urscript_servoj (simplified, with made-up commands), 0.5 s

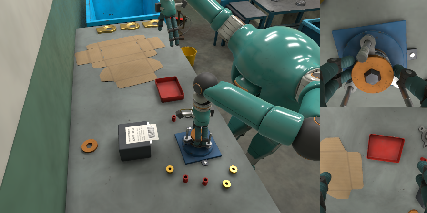R joints 150 87 -85 108 126 -109 -33, 400 -258 272, 0 0 -100, 0 100 0, 126, tips 0 -75 146, 12 74 147, -12 74 147. L joints 123 65 -83 115 -76 85 -35, 451 123 64, 1 1 -100, -35 -94 -1, 58, tips 0 37 145, 12 -37 147, -12 -39 146. Torso joints 387. Base. Camera 772 549 715, -27 -66 -70, -92 40 -1
right: servoj([2.6209, 1.5268, -1.4803, 1.8771, 2.1938, -1.9028, -0.5746])
right: rq_move(0)
right: set_thumb([0.000, -0.075, 0.146])
right: set_index([0.012, 0.074, 0.147])
right: set_middle([-0.012, 0.074, 0.147])
left: servoj([2.1531, 1.1316, -1.4467, 2.0009, -1.3274, 1.4804, -0.6033])
left: rq_move(138)
left: set_thumb([0.000, 0.037, 0.145])
left: set_index([0.012, -0.037, 0.147])
left: set_middle([-0.012, -0.039, 0.146])
set_torso([0.387])
set_base([0.000, 0.000, 0.0000])

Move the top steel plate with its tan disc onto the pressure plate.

left: rq_move(178)
left: set_thumb([0.000, 0.017, 0.141])
left: set_index([0.012, -0.019, 0.144])
left: set_middle([-0.012, -0.021, 0.144])
set_base([0.000, 0.000, -0.0001])
